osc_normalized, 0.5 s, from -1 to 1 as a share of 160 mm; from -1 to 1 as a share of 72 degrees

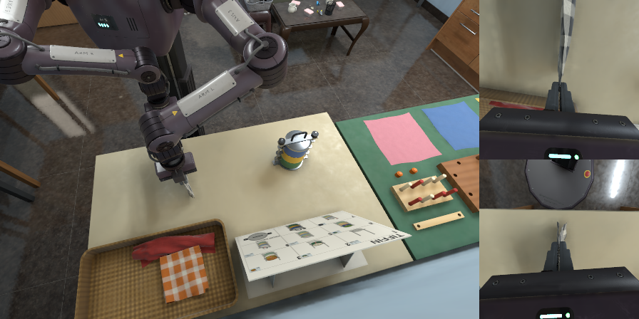R 225 87 155, 0 -1 -100, -44 90 -1, 2. L 445 192 155, 0 0 -100, -43 90 0, 2. Base. Camera 746 410 844, -50 -5 -86, -11 99 1

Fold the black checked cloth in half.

[-0.002, 0.010, 0.009, 0.000, 0.000, -0.002, 1.00, -0.003, 0.007, 0.007, 0.000, 0.001, -0.007, 1.00, 0.000, 0.000, 0.000]
